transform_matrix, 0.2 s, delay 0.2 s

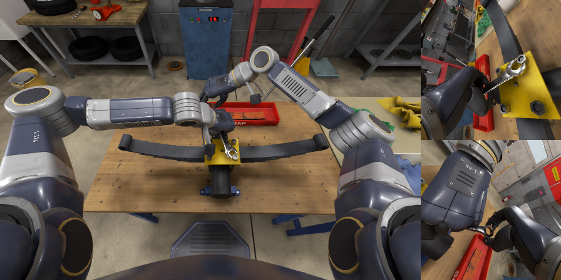R 548 -3 218, 22 18 -96, -11 98 16, 20, tips 15 30 124, 25 66 126, 7 63 125, -10 43 56, -22 41 51. L 451 -35 166, 25 10 -96, -34 94 1, 0, tips 17 -40 106, 19 -51 108, 7 -45 63, -10 -43 56, -22 -42 51. Base. Head 0 56. Camera 106 0 643, 56 0 -83, 0 -100 0
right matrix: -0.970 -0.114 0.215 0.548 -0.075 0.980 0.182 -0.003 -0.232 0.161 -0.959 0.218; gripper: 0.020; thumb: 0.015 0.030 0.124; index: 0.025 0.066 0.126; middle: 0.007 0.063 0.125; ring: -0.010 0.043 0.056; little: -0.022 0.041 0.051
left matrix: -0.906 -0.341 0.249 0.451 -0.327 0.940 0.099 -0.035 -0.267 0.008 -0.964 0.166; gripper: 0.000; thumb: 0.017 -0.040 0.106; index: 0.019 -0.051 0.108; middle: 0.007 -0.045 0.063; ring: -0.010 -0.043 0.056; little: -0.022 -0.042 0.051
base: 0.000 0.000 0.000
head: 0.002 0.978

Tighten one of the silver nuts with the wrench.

right matrix: -0.973 -0.028 0.229 0.554 0.009 0.987 0.162 -0.024 -0.230 0.160 -0.960 0.217; gripper: 0.004; thumb: 0.017 0.038 0.122; index: 0.023 0.059 0.124; middle: 0.006 0.061 0.124; little: -0.021 0.041 0.051
left matrix: -0.932 -0.259 0.253 0.455 -0.248 0.966 0.077 -0.048 -0.265 0.009 -0.964 0.165; thumb: 0.018 -0.046 0.103; index: 0.020 -0.045 0.104
base: 0.000 0.000 -0.001
